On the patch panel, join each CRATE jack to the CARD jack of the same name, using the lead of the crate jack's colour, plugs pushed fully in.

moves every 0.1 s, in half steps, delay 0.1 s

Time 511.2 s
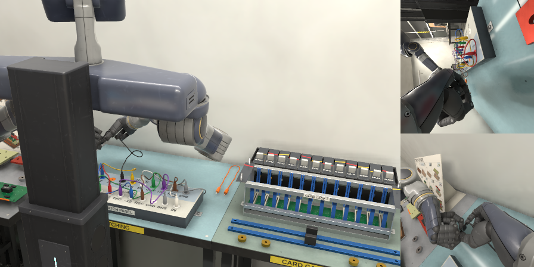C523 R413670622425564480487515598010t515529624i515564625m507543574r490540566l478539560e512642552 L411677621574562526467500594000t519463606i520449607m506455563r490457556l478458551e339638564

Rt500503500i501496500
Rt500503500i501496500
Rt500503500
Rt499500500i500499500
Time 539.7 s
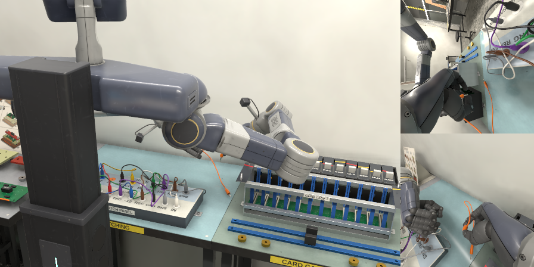C523 R525664587438575478483515597000t511538623i517556626m507545563r490543556l478542551e562626495 L502669586560575530454501589005t518468607i518438608m507457574r490460566l478461559e385629594

R579464478504490476500e513456493 L525514497484478521500e554464512
R575466479504490476500 L525514497486476520500
R567468479503490477500 L527516496486476520500
R551476483503494483500 L527518496483476520500
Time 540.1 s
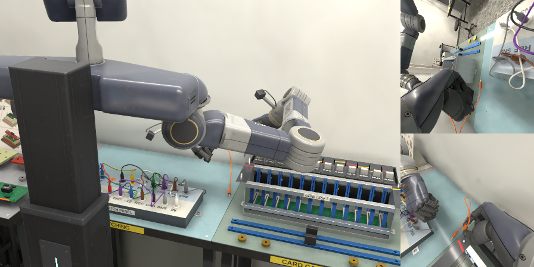C523 R544657582455586476479515596000t511538623i517556626m507545563r490543556l478542551e565617493 L507673585541586530439502579005t518468607i518438608m507457574r490460566l478461559e396621597

R534484489503496489500 L527520496482476518500
R517490494 L528520497482476515500
R503496497500498497500 L528522497482476515500
L528524497482476515500
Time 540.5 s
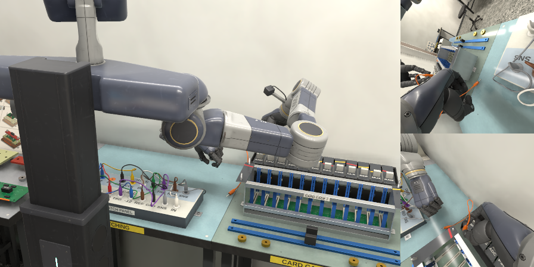C523 R553653579463590477477515596000t511538623i517556626m507545563r490543556l478542551e566614491 L513677584523595523425502567005t518468607i518438608m507457574r490460566l478461559e407619596

L530526496482474513500e550502485
L530528496483472511500e545502483
L531528497484472510500e545508480
L530530496483474508500e543514478
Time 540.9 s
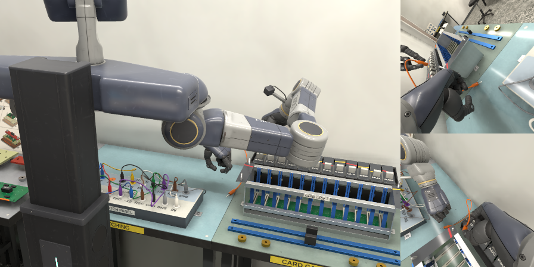C523 R553653579464590476476516596000t511538623i517556626m507545563r490543556l478542551e566614492 L520684584509599513414501550005t518468607i518438608m507457574r490460566l478461559e418619593

L527528496484476507500
L520520497489480506500
L513512499492486503500
L504506499
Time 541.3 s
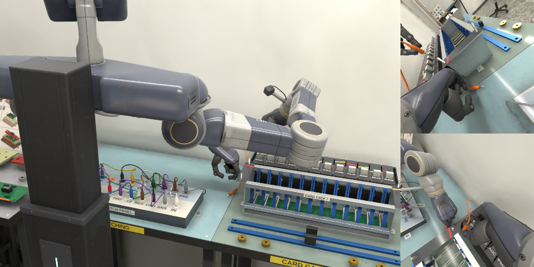C523 R553653579464590476476516596000t511538623i517556626m507545563r490543556l478542551e566614492 L526690583501600502406500534005t518468607i518438608m507457574r490460566l478461559e426622588

hold
hold
L499498499500500500500
hold
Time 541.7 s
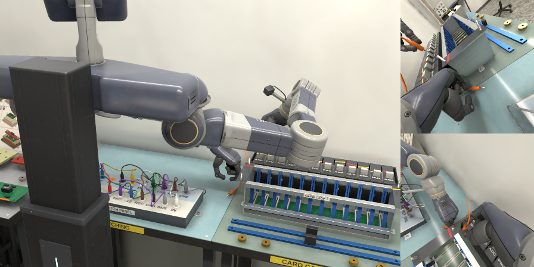C523 R553653579464590476476516596000t511538623i517556626m507545563r490543556l478542551e566614492 L527691583501600500405501531005t518468607i518438608m507457574r490460566l478461559e427623587

hold
hold
L497496494500508500500
L497494489500516500500
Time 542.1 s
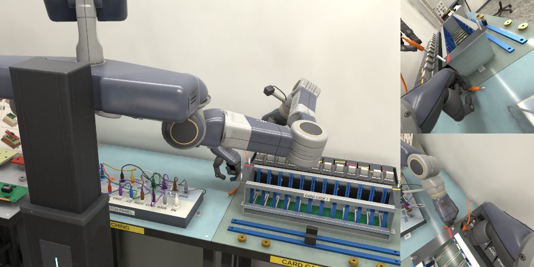C523 R553653579464590476476516596000t511538623i517556626m507545563r490543556l478542551e566614492 L527691583500600500405500532005t518468607i518438608m507457574r490460566l478461559e427623587

L499494482500524500500
L500494477501530499500
L500494475501534499500
L500494475500536500500
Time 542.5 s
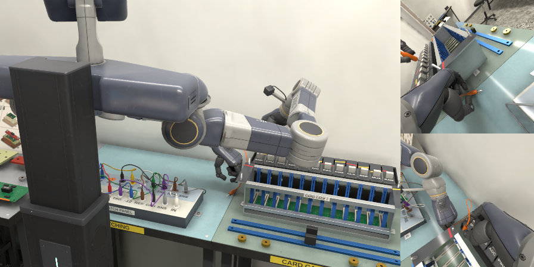C523 R553653579464590476476516596000t511538623i517556626m507545563r490543556l478542551e566614492 L527690579501600500413501550005t518468607i518438608m507457574r490460566l478461559e430624585

L500500477501534501500
L500510480501528501500
L499526487500516500500
L499538490
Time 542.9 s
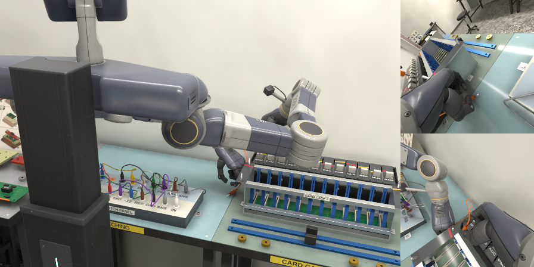C523 R553653579464590476476516596000t511538623i517556626m507545563r490543556l478542551e566614492 L528691575501600500427500568005t518468607i518438608m507457574r490460566l478461559e436625580

L499544496
L497540500
L496530499
L496518499
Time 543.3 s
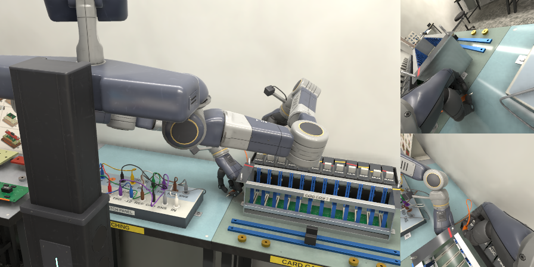C523 R553654579464590476476516596000t511538623i517556626m507545563r490543556l478542551e566614492 L528701574500600500427500569005t518468607i518438608m507457574r490460566l478461559e439629576

L496508499
hold
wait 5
L496496499
Le504492501
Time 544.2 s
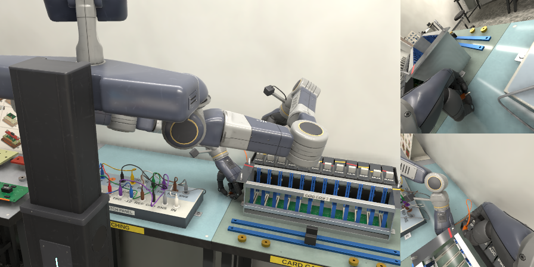C523 R553653579464590476476516596000t511538623i517556626m507545563r490543556l478542551e566614492 L528702574500600500427500569005t518468607i518438608m507457574r490460566l478461559e440630575

hold
hold
hold
Lt500495500i501505500
hold
